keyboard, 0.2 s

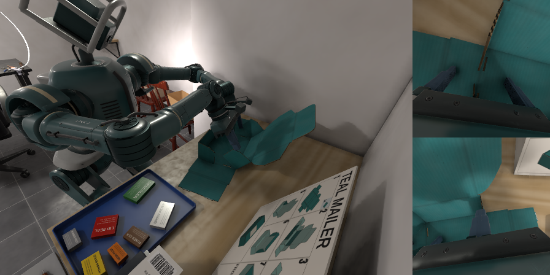R 110 404 539, 48 86 -20, -38 0 -92, 0. L 153 494 773, 32 94 -15, -41 -1 -91, 109. Base. Camera 512, 1 56 83, 100 -1 0

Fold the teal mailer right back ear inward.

R> a16 f7 w7
